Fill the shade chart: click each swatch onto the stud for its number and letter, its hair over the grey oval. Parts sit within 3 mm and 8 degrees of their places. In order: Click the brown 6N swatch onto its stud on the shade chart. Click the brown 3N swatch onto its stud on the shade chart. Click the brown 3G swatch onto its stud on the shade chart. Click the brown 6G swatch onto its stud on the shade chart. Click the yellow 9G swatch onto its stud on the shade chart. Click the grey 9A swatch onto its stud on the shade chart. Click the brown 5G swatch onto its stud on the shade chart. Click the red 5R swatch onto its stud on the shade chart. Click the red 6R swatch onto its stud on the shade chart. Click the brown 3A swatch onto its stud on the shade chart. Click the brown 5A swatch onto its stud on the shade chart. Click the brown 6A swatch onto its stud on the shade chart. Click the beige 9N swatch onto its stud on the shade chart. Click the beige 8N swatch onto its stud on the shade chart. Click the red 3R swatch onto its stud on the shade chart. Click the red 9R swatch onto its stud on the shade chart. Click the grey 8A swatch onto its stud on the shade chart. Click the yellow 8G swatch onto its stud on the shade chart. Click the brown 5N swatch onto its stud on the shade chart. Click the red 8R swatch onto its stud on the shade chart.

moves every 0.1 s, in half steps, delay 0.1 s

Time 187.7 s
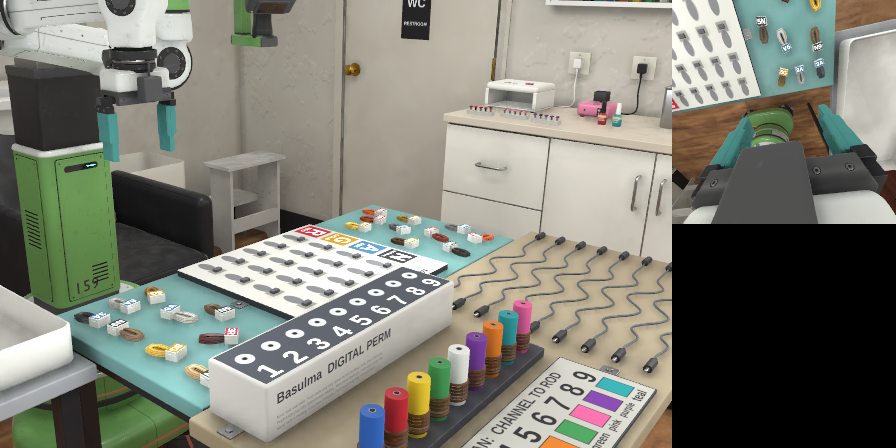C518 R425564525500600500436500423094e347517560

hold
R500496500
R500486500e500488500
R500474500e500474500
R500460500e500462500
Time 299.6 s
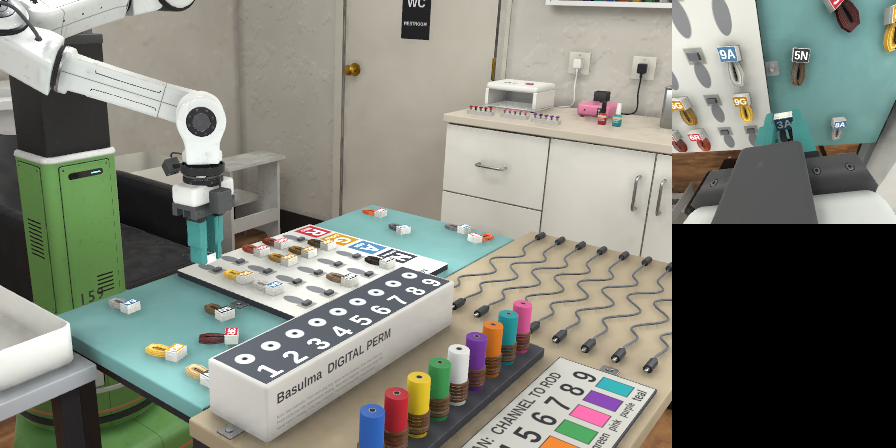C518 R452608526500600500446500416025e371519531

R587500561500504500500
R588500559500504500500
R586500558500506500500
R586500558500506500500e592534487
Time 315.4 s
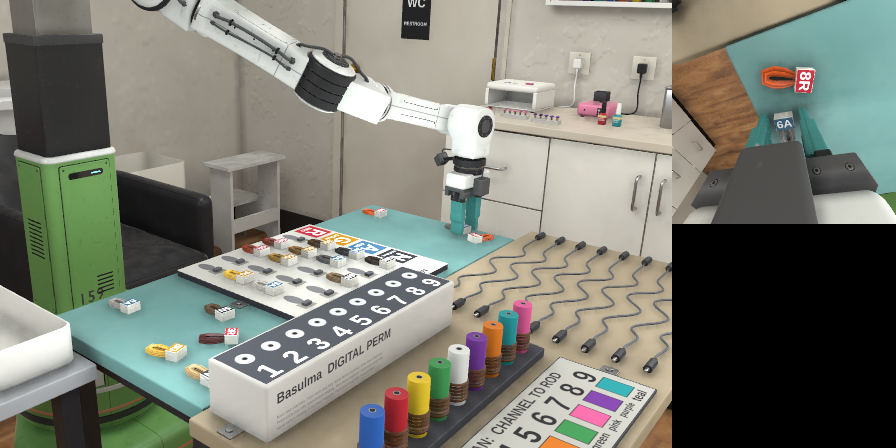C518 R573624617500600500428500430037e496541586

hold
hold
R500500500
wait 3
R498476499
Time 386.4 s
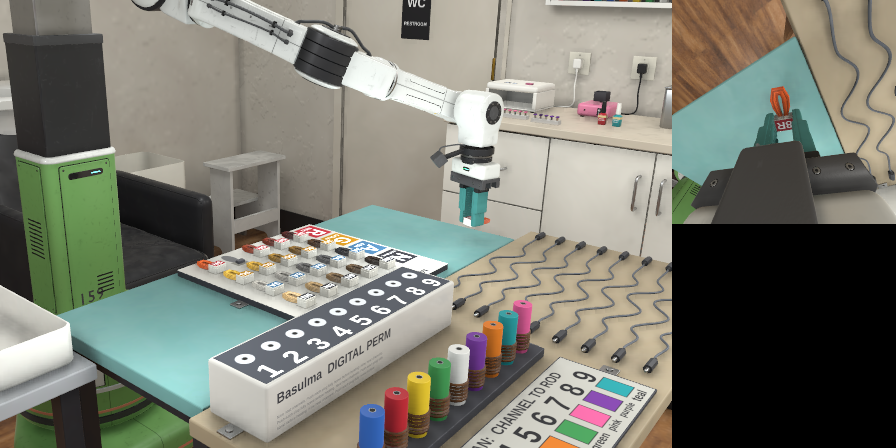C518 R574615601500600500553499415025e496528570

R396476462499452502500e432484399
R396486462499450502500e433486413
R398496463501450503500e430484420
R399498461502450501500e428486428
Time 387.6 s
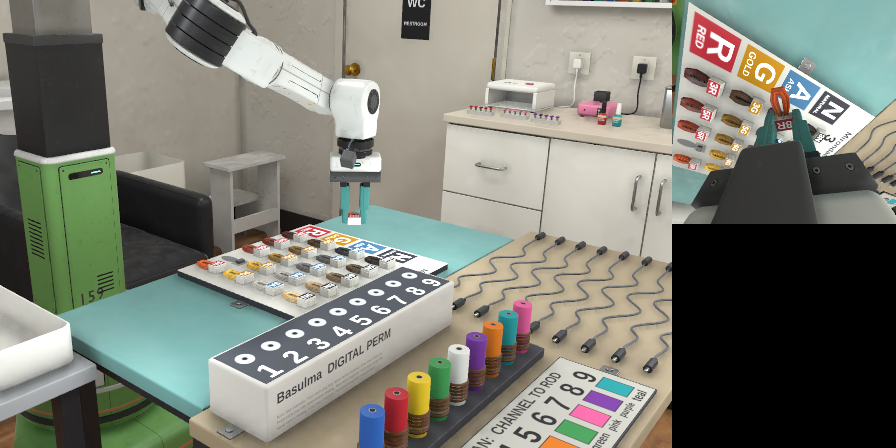C518 R509608577500600500600500505025e451514524

R398500463499450502500
R399500461499450502500
R399504461500452500500e408470482
R396510462502452501500e378504490
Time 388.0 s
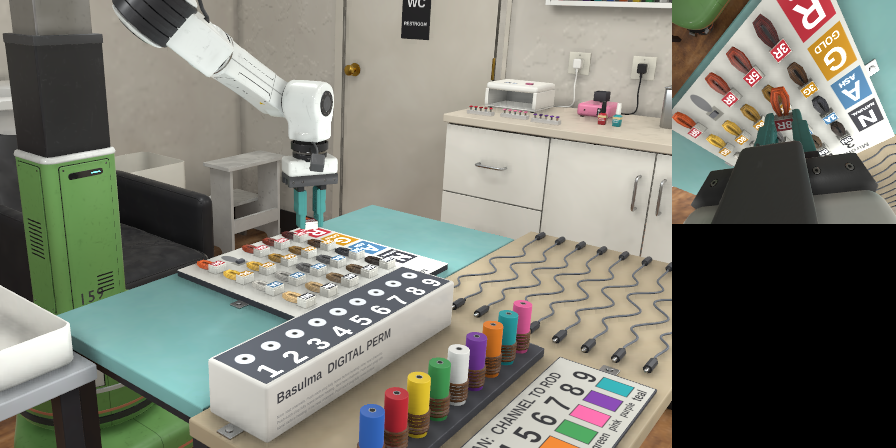C518 R488608569500600500591500541025e434506518

R398520463500452500500e358534501
R402528465500454500500e357542513
R419534470499464502500e376546521
R442534478499476502500e408548526
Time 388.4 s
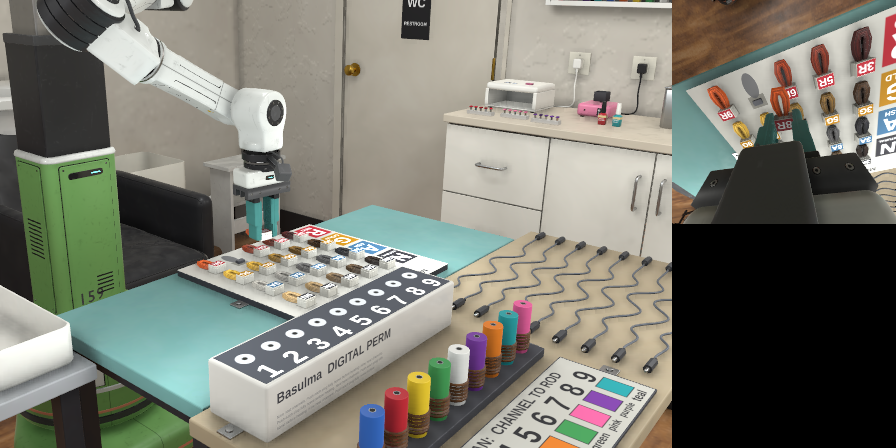C518 R466611561500600500572499569025e406510518

R468530489498488499500e442544523
R489520495e470532515
R498510499500498500500e490520509
hold
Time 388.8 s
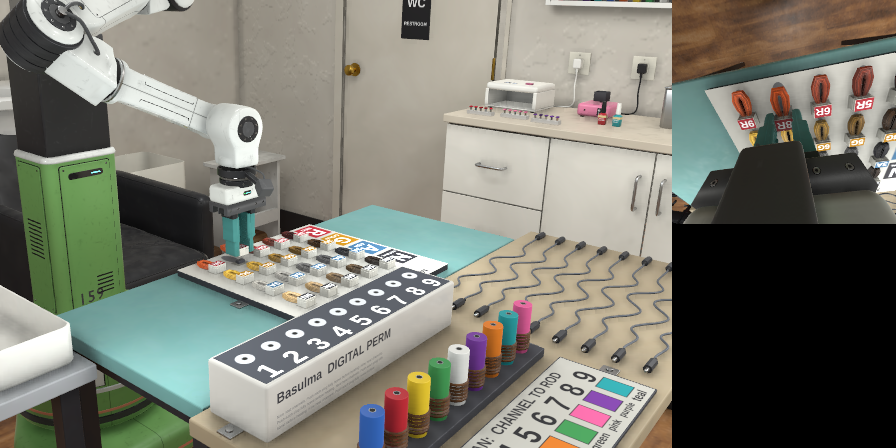C518 R458617558501600500564500577025e392518522

R500500500
hold
hold
R501506503
R501514503
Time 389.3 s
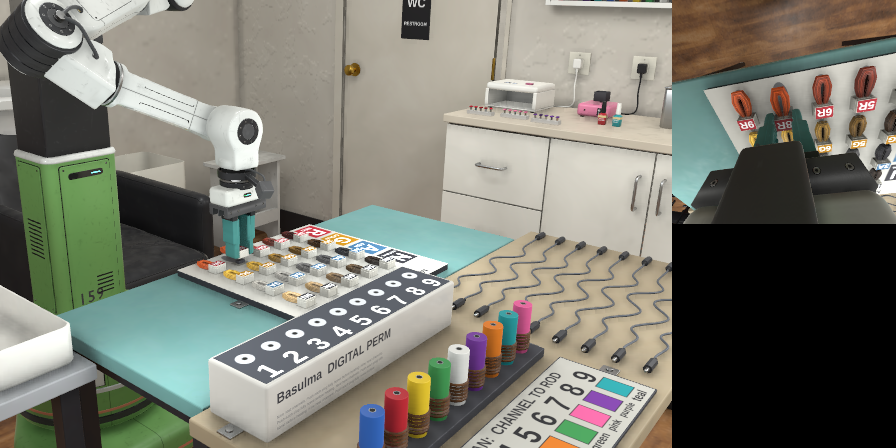C518 R458618558500600500563500577025e391519523

R499514502
R498510499
hold
hold
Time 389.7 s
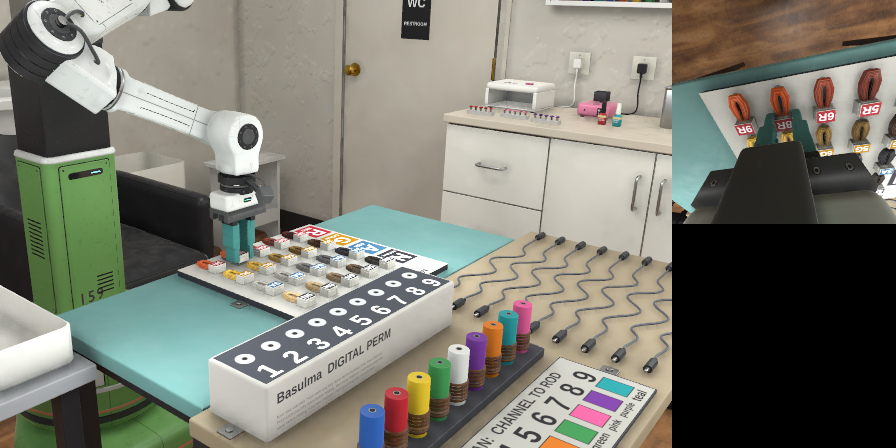C518 R458621558500600500563500577025e392521523

hold
R500508500e495514507
R500516500e489526511
R500522500e487534514
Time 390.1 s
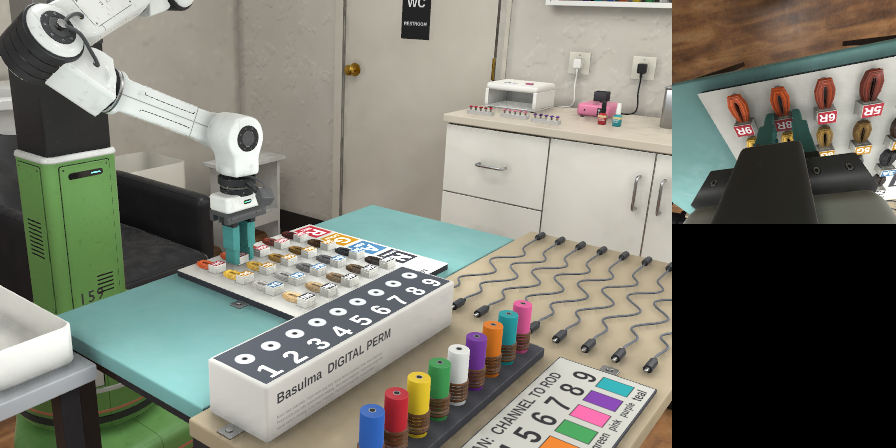C518 R458621558500600500563500577025e391522523

R500526500e487536516
R500526500
R500524500
R500512500
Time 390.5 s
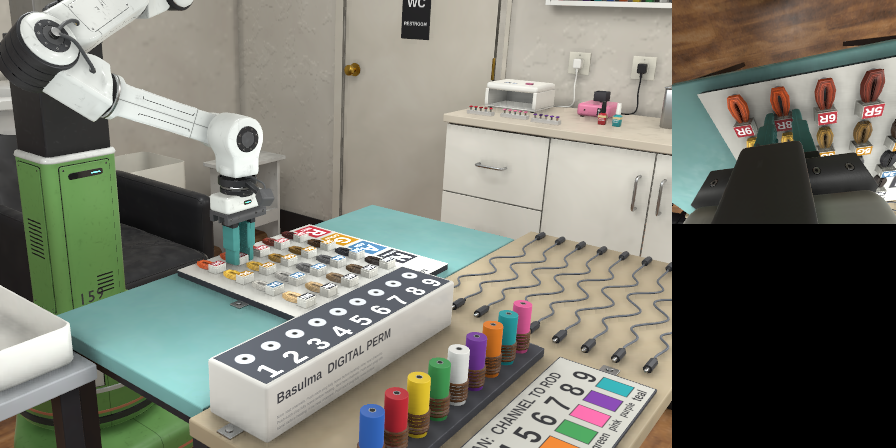C518 R458621558500600500563500577025e389525525

R500500500
R500498500
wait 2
R500498500500500500512
hold
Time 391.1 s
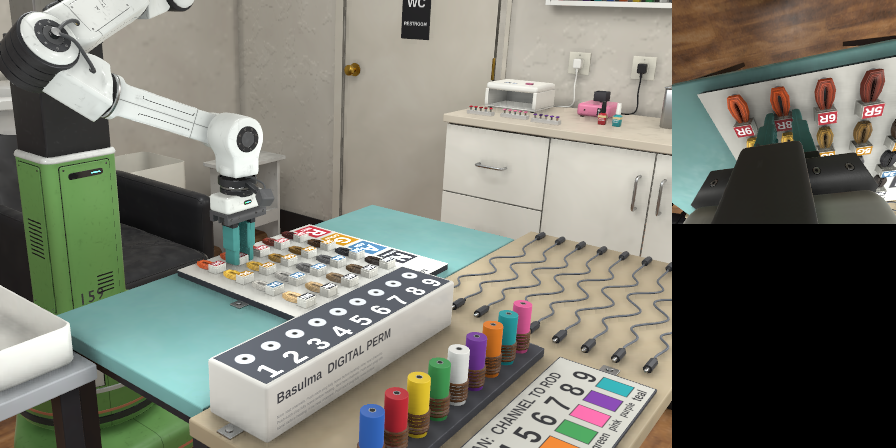C518 R458621558500600500563500577025e389525525

hold
hold
hold
hold
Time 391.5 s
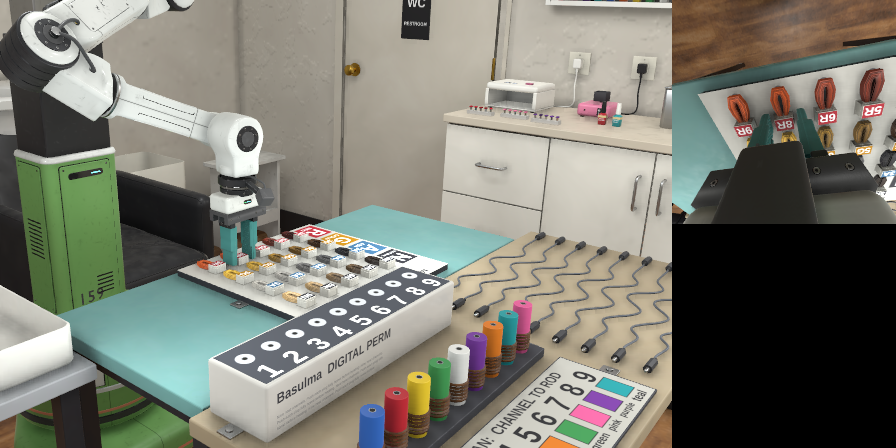C518 R458621558500600500563500577037e389525525

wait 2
R500482500500500500540
R501460498500502500540
R498440490500504500540
R492428479500508500540e475442494
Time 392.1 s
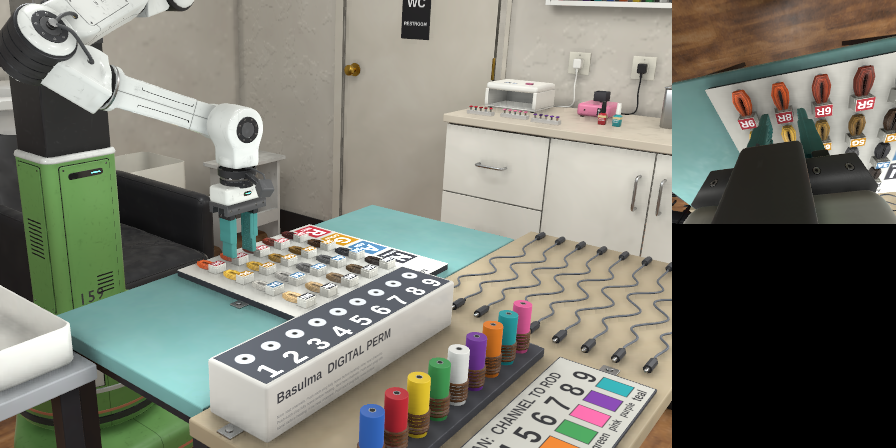C518 R458617558500600500564500577038e389522524

R487420460500512500540e464428498
R483420443500516500538
R478428430500520500500
R475438422500524500500
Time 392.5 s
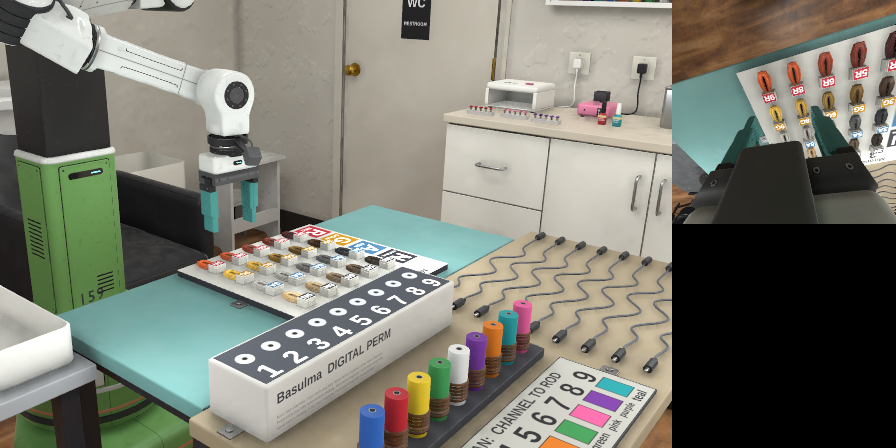C518 R456601550500600500570500572074e382508524

R475454426500522500500
R480468435500520500500
R486482455500514500500
R492492473500508500500
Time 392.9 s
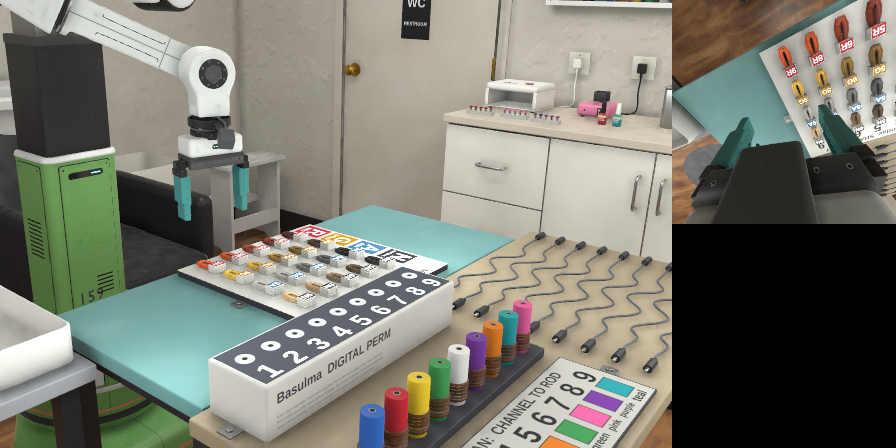C518 R451591534500600500581500558094e374494527

R496498490
hold
hold
hold
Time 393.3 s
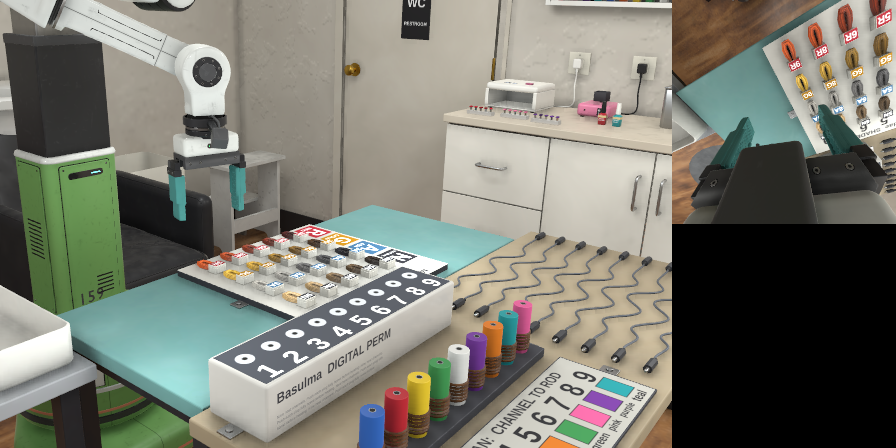C518 R450590532500600500582500557094e373492527

hold
hold
hold
hold
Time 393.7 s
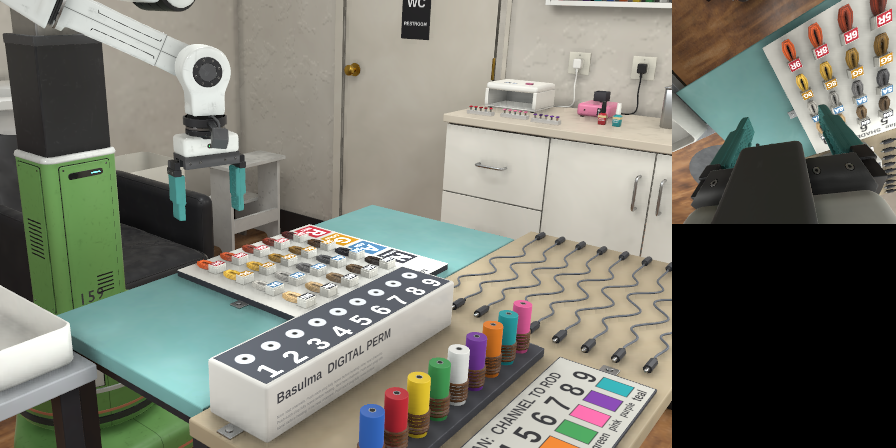C518 R450590532500600500582500557094e373492527

hold
hold
hold
hold
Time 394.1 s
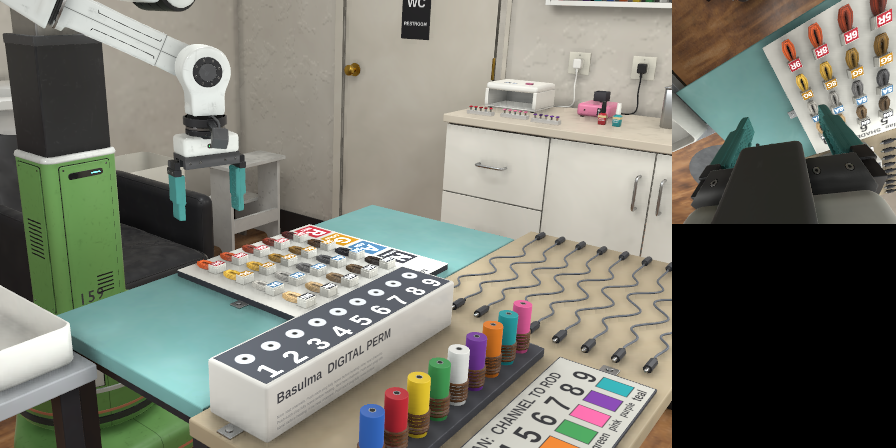C518 R450590532500600500582500557094e373492527

done
